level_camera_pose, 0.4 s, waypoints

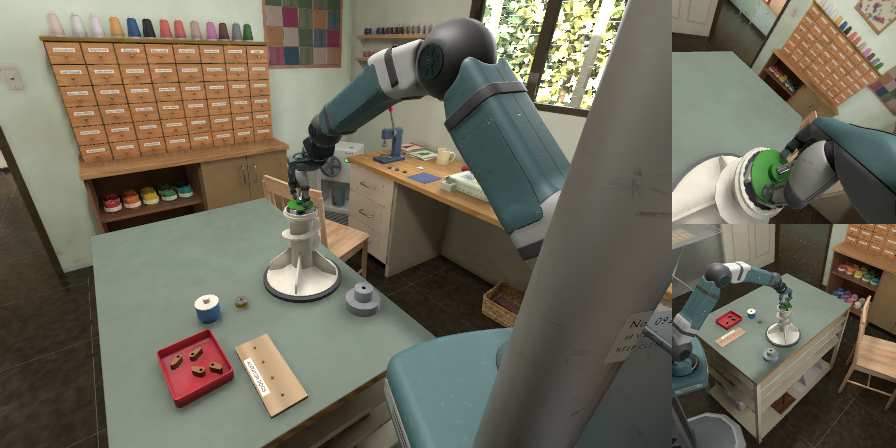R -92 369 851, 0 100 0, -54 0 84, 26, tips 15 18 124, 15 75 125, 6 44 78. Base. Camera 635, 1 46 89, 100 -2 0
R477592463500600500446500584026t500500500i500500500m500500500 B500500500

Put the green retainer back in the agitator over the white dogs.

R477590463500600500446500584027t500498500i500501500m501500496
